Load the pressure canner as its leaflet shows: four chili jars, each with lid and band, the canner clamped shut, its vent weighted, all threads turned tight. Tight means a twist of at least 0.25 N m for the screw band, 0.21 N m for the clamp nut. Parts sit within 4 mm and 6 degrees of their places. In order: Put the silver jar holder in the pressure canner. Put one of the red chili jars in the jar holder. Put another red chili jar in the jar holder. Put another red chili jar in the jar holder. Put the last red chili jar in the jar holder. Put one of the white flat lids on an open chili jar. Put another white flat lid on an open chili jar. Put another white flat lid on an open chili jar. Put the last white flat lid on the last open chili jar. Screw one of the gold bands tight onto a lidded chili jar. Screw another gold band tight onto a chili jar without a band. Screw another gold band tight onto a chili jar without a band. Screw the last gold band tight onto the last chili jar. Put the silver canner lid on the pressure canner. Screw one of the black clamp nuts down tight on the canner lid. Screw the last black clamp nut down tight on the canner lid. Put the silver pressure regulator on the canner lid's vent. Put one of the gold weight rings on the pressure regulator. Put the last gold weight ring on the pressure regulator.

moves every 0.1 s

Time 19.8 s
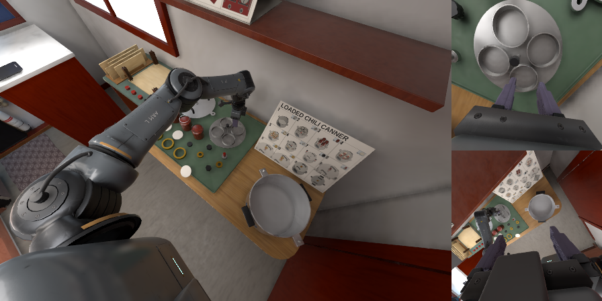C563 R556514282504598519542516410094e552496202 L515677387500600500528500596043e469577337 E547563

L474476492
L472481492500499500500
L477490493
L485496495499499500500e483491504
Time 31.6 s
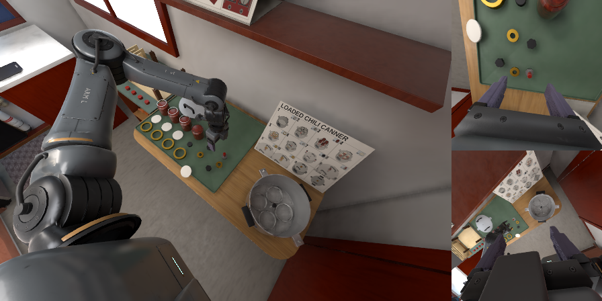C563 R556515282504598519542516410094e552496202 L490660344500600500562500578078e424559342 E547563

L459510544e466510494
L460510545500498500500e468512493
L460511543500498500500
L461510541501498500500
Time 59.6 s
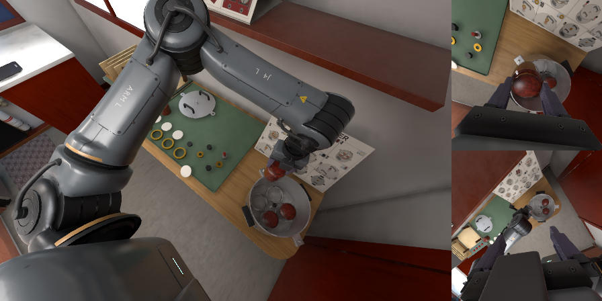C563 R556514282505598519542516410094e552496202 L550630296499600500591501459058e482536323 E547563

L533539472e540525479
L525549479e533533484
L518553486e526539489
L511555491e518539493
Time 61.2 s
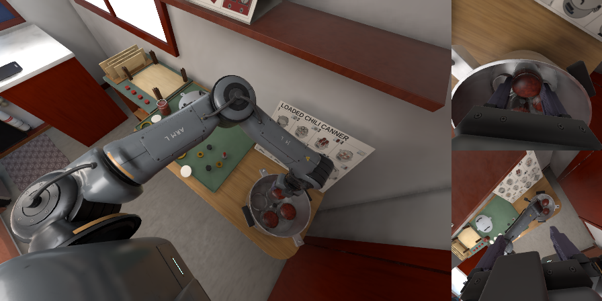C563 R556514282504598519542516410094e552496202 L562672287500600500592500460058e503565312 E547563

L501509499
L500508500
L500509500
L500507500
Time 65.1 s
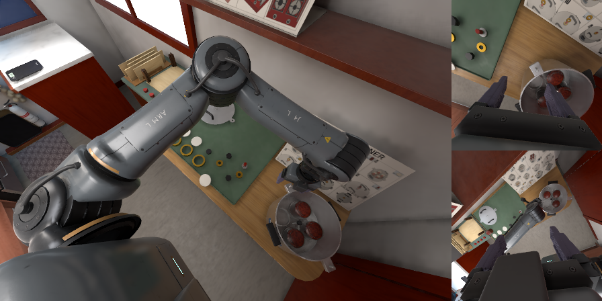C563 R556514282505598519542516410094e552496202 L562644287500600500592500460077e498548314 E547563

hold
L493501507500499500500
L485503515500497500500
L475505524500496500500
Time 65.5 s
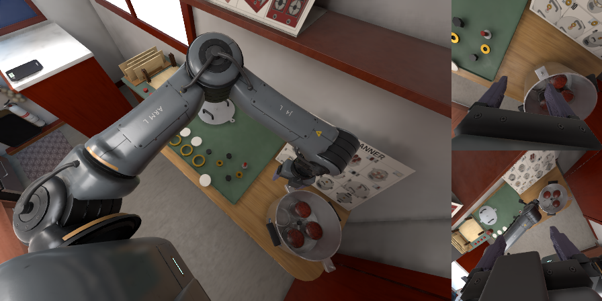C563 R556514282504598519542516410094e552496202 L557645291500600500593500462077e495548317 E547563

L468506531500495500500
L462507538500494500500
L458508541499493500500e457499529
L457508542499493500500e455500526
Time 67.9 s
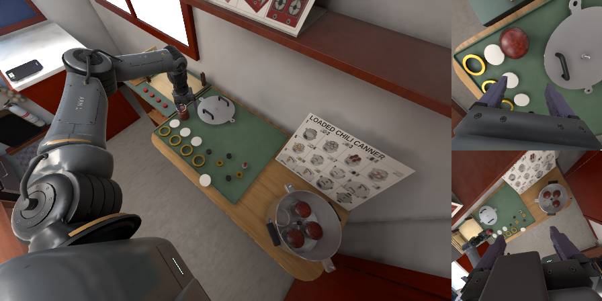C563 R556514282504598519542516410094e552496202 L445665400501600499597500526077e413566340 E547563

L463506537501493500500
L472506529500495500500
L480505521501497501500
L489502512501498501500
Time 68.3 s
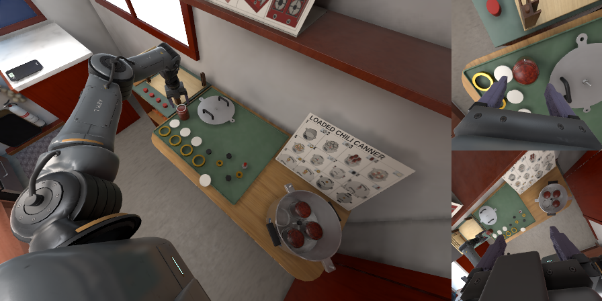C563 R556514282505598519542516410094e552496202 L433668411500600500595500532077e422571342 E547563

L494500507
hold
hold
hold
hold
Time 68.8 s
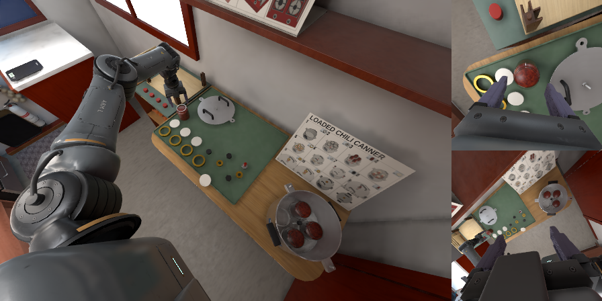C563 R556514282504598519542516410094e552496202 L433668412500600500595500533077e424572342 E547563

hold
hold
L500501500
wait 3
L500510500
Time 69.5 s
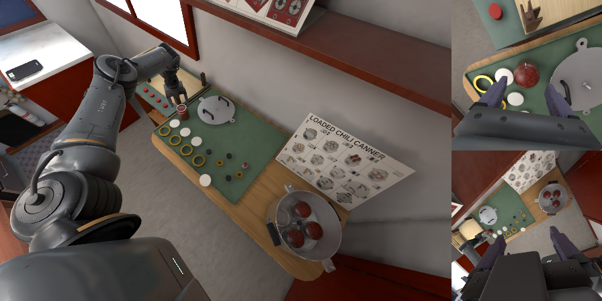C563 R556514282504598519542516410094e552496202 L433668412500600500595500533077e424572342 E547563

L500520499500499500500
L500522498
L499517500
L499512501
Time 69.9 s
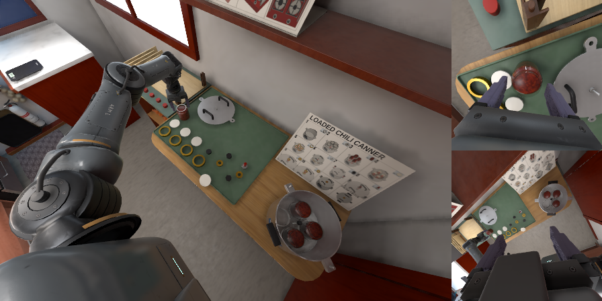C563 R556514282504598519542516410094e552496202 L432676412500600500594500533077e426578342 E547563

L500507500
L500503501
L500501501
hold
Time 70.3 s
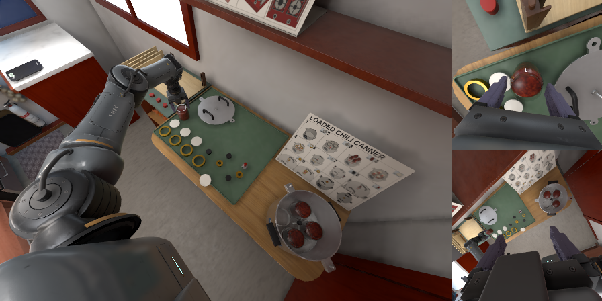C563 R556514282504598519542516410094e552496202 L433678412500600500594500534077e427579342 E547563

hold
L500500500500500500460
L500500500500500500460
L500500500500500500460
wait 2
L500500500500500500460
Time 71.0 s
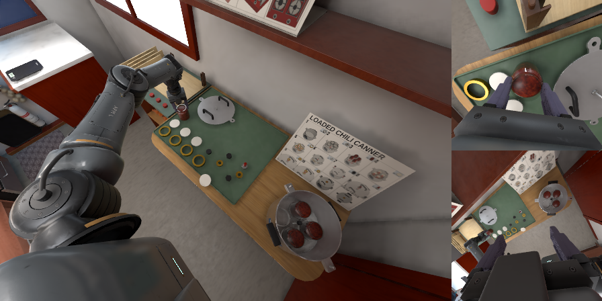C563 R556514282504598519542516410094e552496202 L433678412500600500594500534059e427579342 E547563

L500500500500500500490
L500500500500500500490
L500498500500500500490
L501490498
L504480496
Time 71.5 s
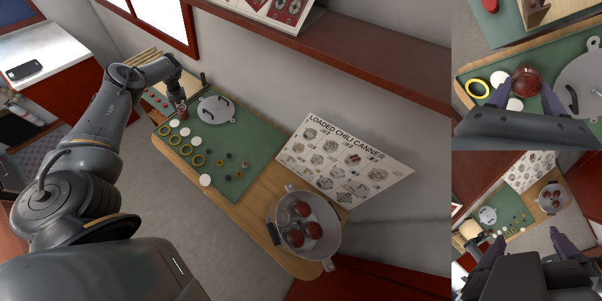C563 R556514282504598519542516410094e552496202 L433676412500600500594500533059e426578342 E547563

L512472488500498500500
L522468476500496500500
L531472466500495499500
L537480459499494499500
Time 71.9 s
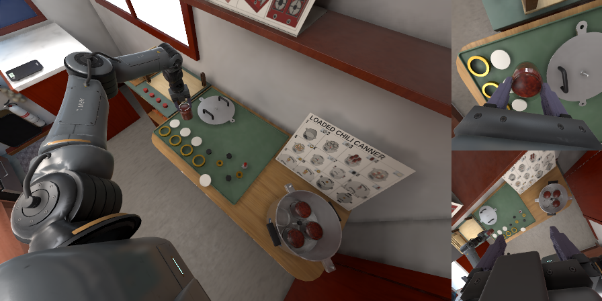C563 R556514282504598519542516410094e552496202 L444664400500600501592500539059e412568340 E547563

L540486455499494500500
L540487455499494500500
L540488455499493499500
L540488455499493499500
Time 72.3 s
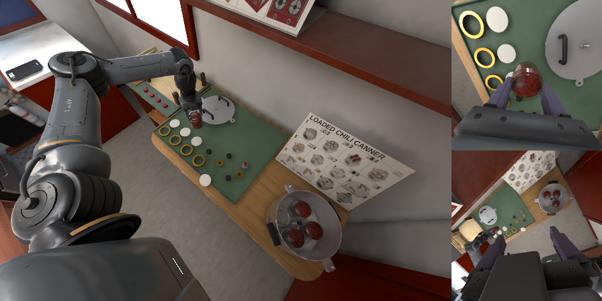C563 R556514282504598519542516410094e552496202 L461659380500600500588500548059e406567338 E547563

L540488454499493500500
L541488455500494500500e513494504
L541488455500494500500e518488506
L540487455499493500500e524483506
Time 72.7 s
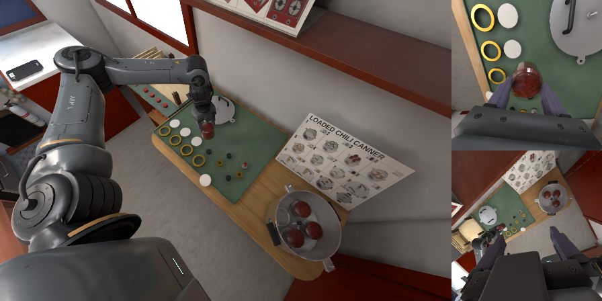C563 R556515282505598519542516410094e552496202 L479654360500600501582500557059e411565339 E547563

L540488455499493500500e529483506
L539488455499494500500e531485506
L540487455499494500500e536483505
L540488455500493500500e541485503
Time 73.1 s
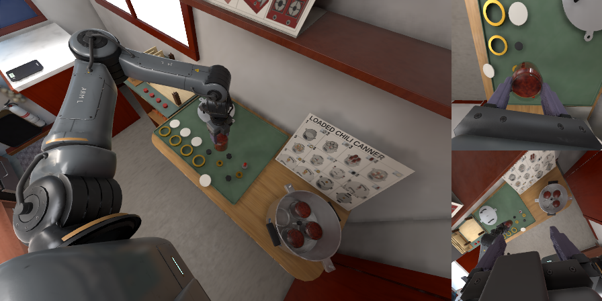C563 R556515282505598519542516410094e552496202 L497649340500600500576500565059e425557342 E547563

L540489455500493500500e544482500
L540487455499494500500e546480497
L539487456499494500500e547483494
L540487455500494500500e549482490
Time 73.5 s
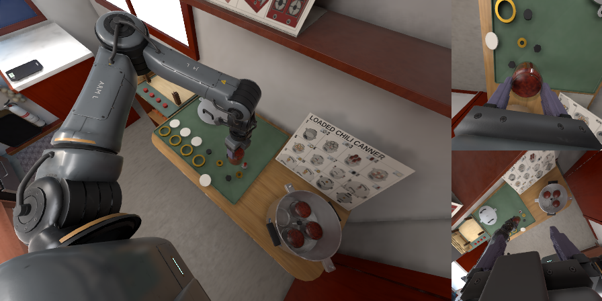C563 R556514282505598519542516410094e552496202 L512644322500600500570500571059e446550341 E547563

L540488455500493500500e551481485
L540487456500493499500e549486482
L539487456500494499500e546492481
L540488455500494500500e547495478
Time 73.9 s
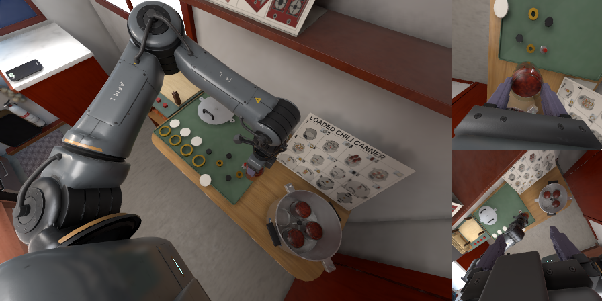C563 R556514282504598519542516410094e552496202 L532638300500600500562500579059e468543333 E547563

L540489455500493500500e548495473
L540490455500493500500e545487467
L540491455500494499500e543488463
L540494455500494499500e541497462
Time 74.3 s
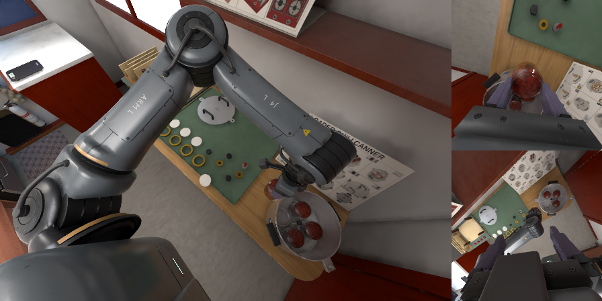C563 R556515282505598519542516410094e552496202 L550635280500600500553500585059e489540319 E547563

L539500455499494500500e540506461
L537509458500494500500e537511461
L530527467500495499500e531521468
L520545478500497499500e525531477
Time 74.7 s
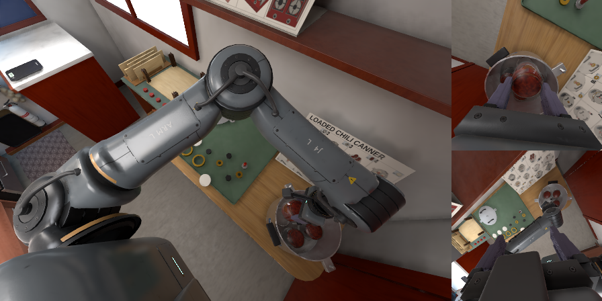C563 R556514282505598519542515410094e552496202 L565643263500600500546500589059e506545303 E547563

L510553490e517540489
L503552497e510538496
L499543501500500500500e505530499
L499530502e503519498
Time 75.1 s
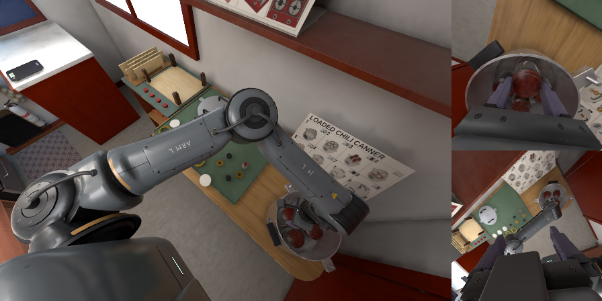C563 R556514282504598519542516410094e552496202 L566664261500600500545500589059e512561299 E547563

L500517502
L500508501
hold
hold
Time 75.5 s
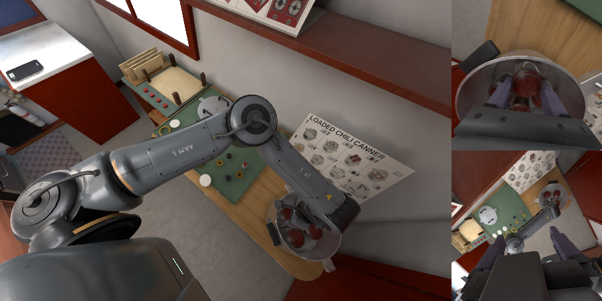C563 R556515282504598519542516410094e552496202 L566668261500600500545500589059e512564298 E547563

hold
L499506501
L499512500
L499513500
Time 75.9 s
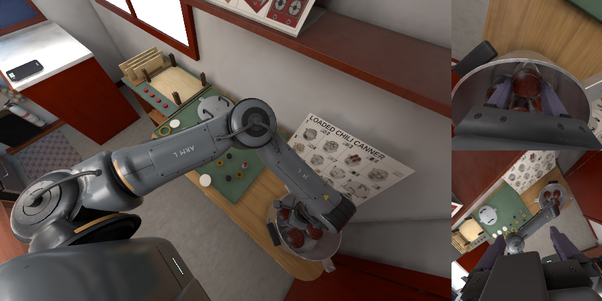C563 R556515282504598519542516410094e552496202 L566672261500600500545500589059e512566298 E547563

L500510500
L500509500
L501508500
L500507500
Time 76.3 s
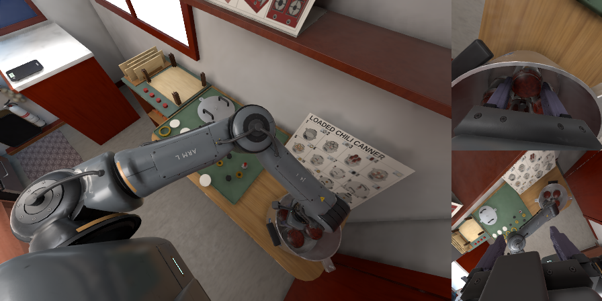C563 R556515282504598519542516410094e552496202 L566677261500600500545500589059e513570297 E547563

L500504501
L500501501
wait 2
L500501500500500500521
hold
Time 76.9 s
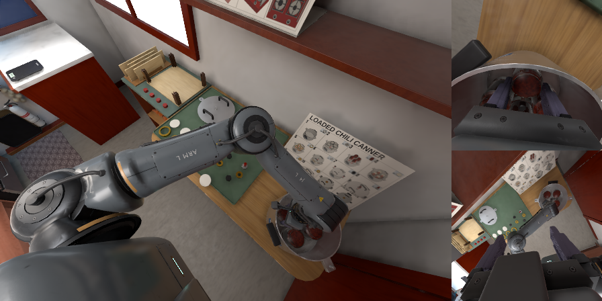C563 R556515282504598519542516410094e552496202 L566677262500600500545500589059e513571297 E547563

hold
hold
hold
hold
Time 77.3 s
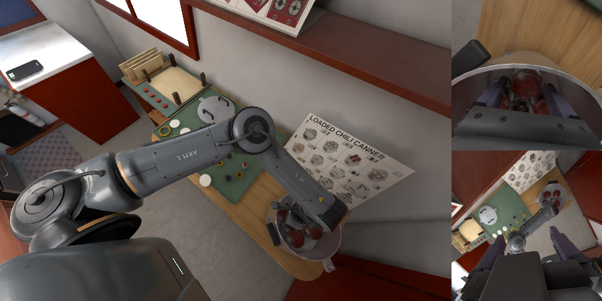C563 R556515282504598519542516410094e552496202 L566678262500600500545500589080e513571297 E547563

L500494500
L500484500
L498470502e496478507
L495457505500499500500e492469512
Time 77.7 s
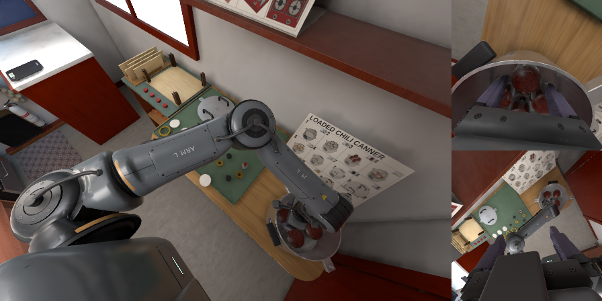C563 R556514282504598519542516410094e552496202 L565670262500600500545500589080e512566299 E547563

L486454513500498500500e484468522
L474462524500497501500e475474533
L463478534500496501500e468481539
L458494540500496500500e463489541
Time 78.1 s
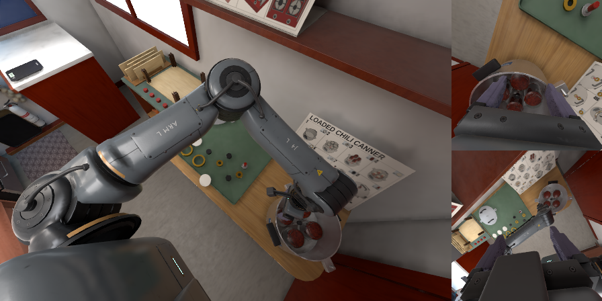C563 R556514282504598519542516410094e552496202 L555654272501600500541500591080e501554312 E547563

L454505542500496500500
L454509542499495501500
L454511542499495501500
L454511542500495501500e453501530
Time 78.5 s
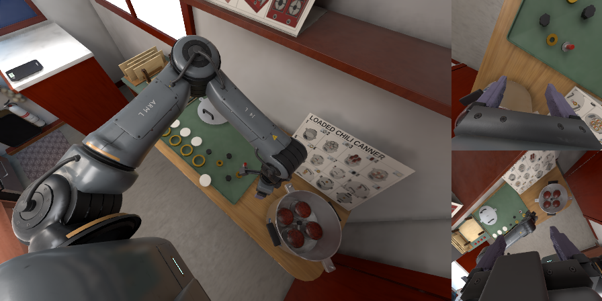C563 R556514282504598519542516410094e552496202 L535657290501600499535500594080e482554329 E547563

L454511543500495501500e452500525
L456511542500496500500e448501523
L454512542500496500500
L454511542500495500500
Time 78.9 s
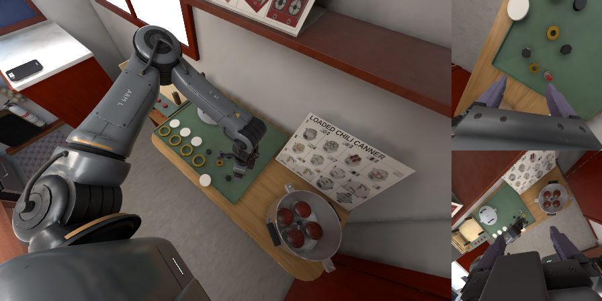C563 R556514282504598519542516410094e552496202 L514662309500600499528500596080e458555340 E547563

L455511542500495500500e441515512
L455512542501495501500e441517508
L455512542501495500500e441520502
L454511543500495500500
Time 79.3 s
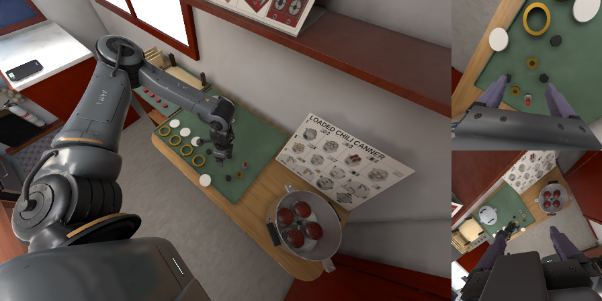C563 R556514282504598519542516410094e552496202 L494667328500600500521500598080e432562343 E547563

L454511542500495500500
L456511542500496500500e452513491
L455512542500496501500
L454512543501495501500
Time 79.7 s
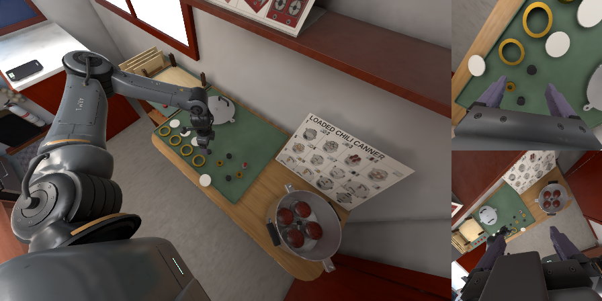C563 R556514282504598519542516410094e552496202 L474673346500600499514501599080e410568339 E547563

L455511542501495500500
L455511541500495500500
L455511542500495500500
L455511542501495500500
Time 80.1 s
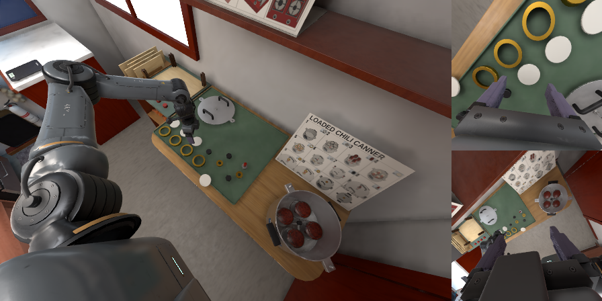C563 R556514282504598519542516410094e552496202 L453678365500600499507501600080e399571334 E547563

L455511542501495500500
L455511543501495500500
L456510542501496500500
L457510540500496500500
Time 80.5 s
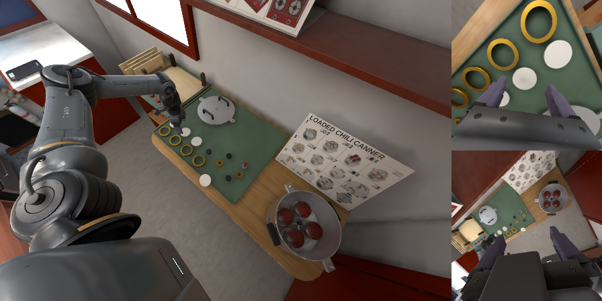C563 R556514282504598519542516410094e552496202 L433683384500600500500500600080e397573333 E547563

L463509535500496500500
L472507527501497500500
L482505517501498501500
L490503509
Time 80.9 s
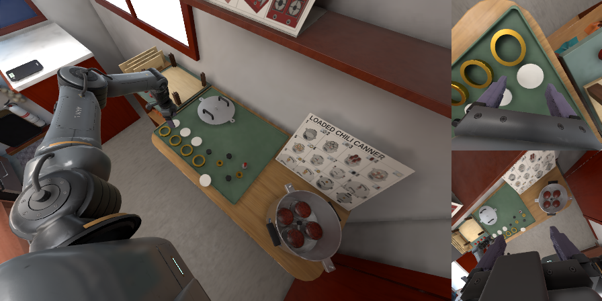C563 R556514282505598519542516410094e552496202 L421686395501600500495501600080e402575336 E547563

L496501505
hold
hold
hold
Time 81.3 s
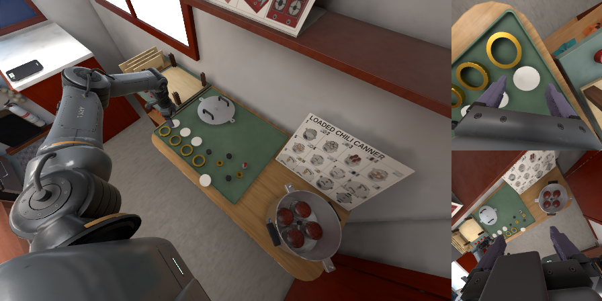C563 R556514282504598519542516410094e552496202 L419686397500600500495500600080e403576336 E547563

L500509500
L501518499
L501520499
L500516500
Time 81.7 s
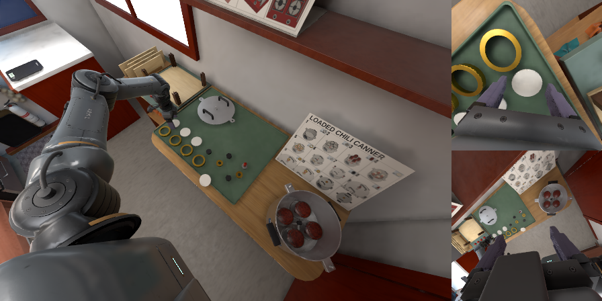C563 R556514282504598519542516410094e552496202 L419692397500600500495500600080e406579337 E547563

L500511500
L500506500
L500502500
L500501500
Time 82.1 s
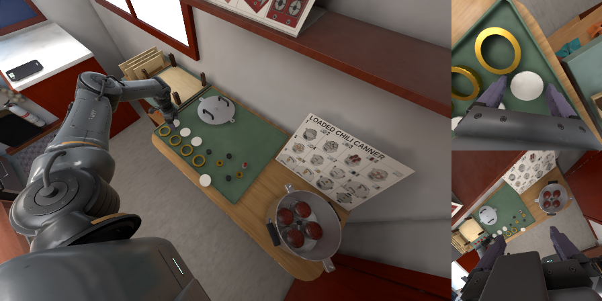C563 R556514282504598519542516410094e552496202 L419696397500600500495500600080e407581337 E547563

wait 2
L500500500500500500460
L500500500500500500460
L500500500500500500460
hold
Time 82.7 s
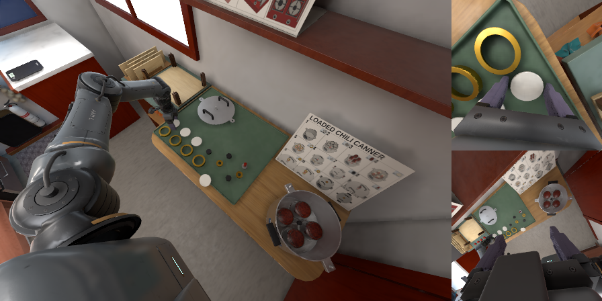C563 R556514282504598519542516410094e552496202 L419696397500600500495500600066e407581337 E547563

L500500500500500500460
L500500500500500500490
L501498500500500500490
L504492497500500500490
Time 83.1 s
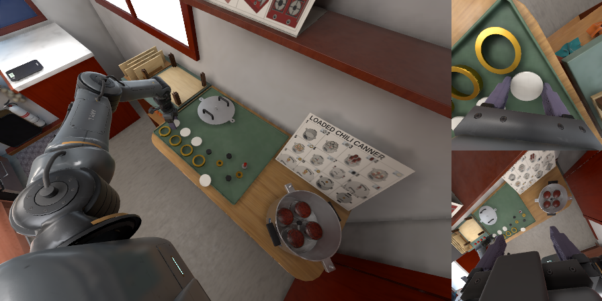C563 R556514282504598519542516410094e552496202 L420695396500600500495500600064e407581337 E547563

L508484492
L519480482500502500500
L530480472500504500500
L538482465499504500500
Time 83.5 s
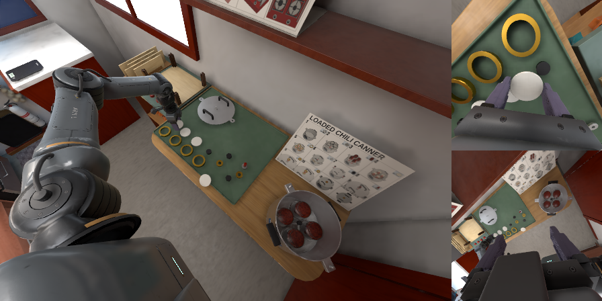C563 R556514282504598519542516410094e552496202 L430686387500600501498499600064e400575334 E547563

L542485461499504499500
L545487459499505499500
L545488458499505500500
L544489459500504500500
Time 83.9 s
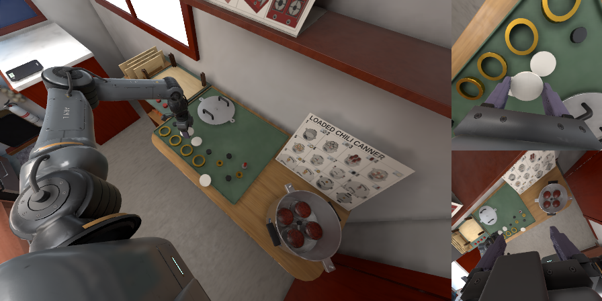C563 R556514282504598519542516410094e552496202 L450680369500600500505500600064e397573333 E547563

L544490458500504500500e512496507
L544490458499505500500
L545488459499505500500
L545489459499504500500
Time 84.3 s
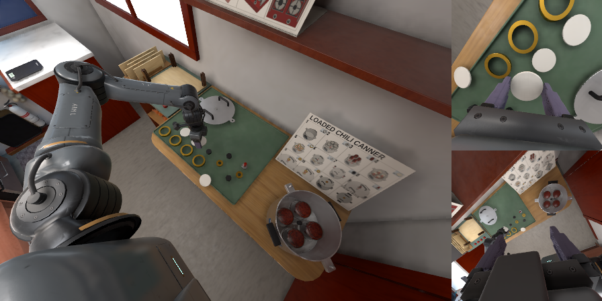C563 R556514282504598519542516410094e552496202 L469675351500600500512500599064e404572337 E547563

L545489459500505500500
L544490458500505500500e538496512
L544490458499504500500
L545489459499505500500
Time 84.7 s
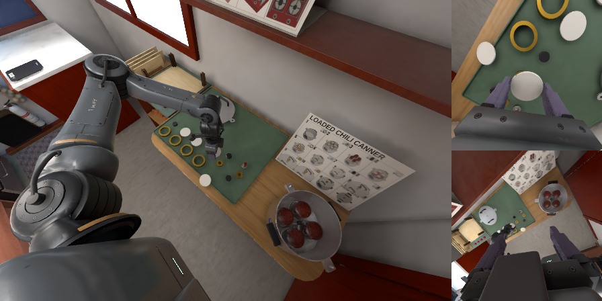C563 R556514282505598519542516410094e552496202 L489670332500600500519500598064e421571342 E547563

L544489458499505500500
L544489459500504500500
L545489459500504500500e559490499
L545489459500505500500e561485494
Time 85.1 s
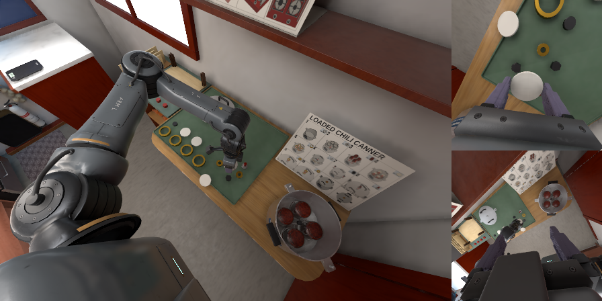C563 R556514282505598519542516410094e552496202 L509666314500600500526500597064e445570343 E547563

L545488460500505500500e560485489
L544489458499505500500e558483484
L545489459499505500500e556487479
L544489459500505500500e554491475
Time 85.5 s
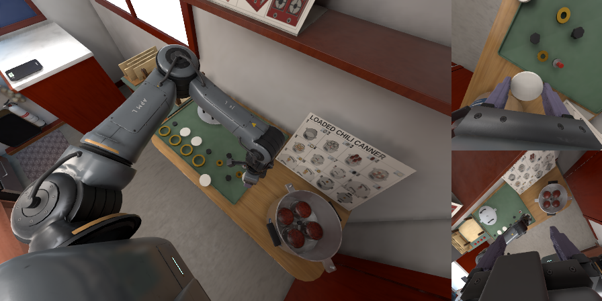C563 R556514282505598519542515410094e552496202 L529660296500600500533500594064e471563336 E547563

L544489458500504500500e553485469
L545490459500504499500e549485466
L544491459500505499500e544493464
L545492458500505500500e542498461
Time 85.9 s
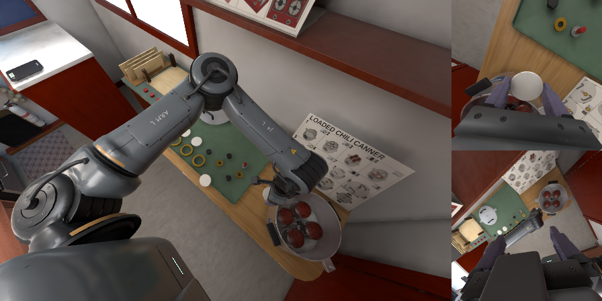C563 R556514282505598519542516410094e552496202 L549657277500600500540500592064e493558321 E547563

L544497459500505500500e540502457
L539510464500504499500e534510459
L532523470500503499500e527518464
L519529482500502499500e517520474
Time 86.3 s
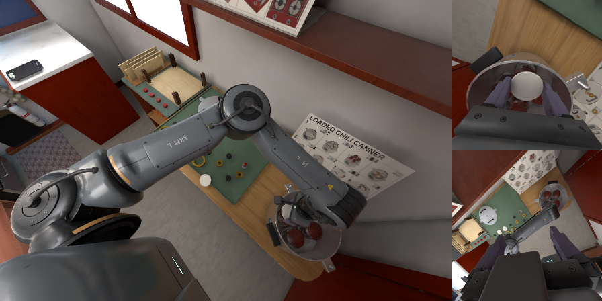C563 R556514282505598519542515410094e552496202 L565662262500600500545500589064e509562303 E547563

L508527493
L502519500
L500510500
L500504501
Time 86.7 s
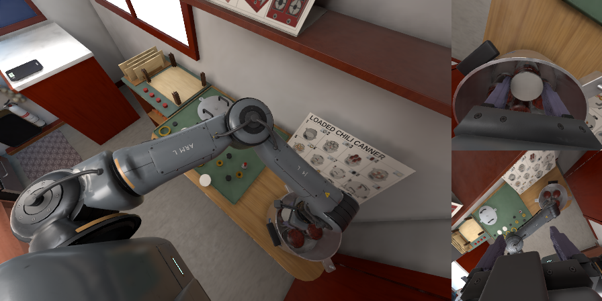C563 R556514282504598519542516410094e552496202 L566669262500600500545500589064e511568300 E547563

hold
hold
hold
L499507500
L499513500
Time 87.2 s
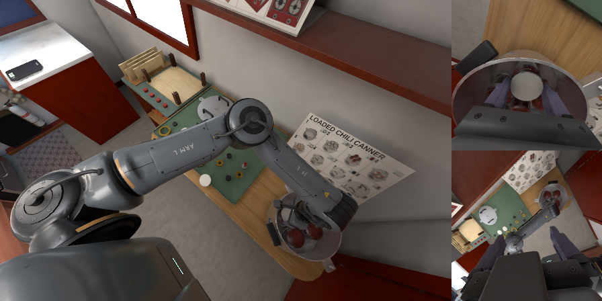C563 R556514282504598519542516410094e552496202 L566671262500600500545500589064e511569300 E547563

L500512499
L501508500
L500507500
L499505500
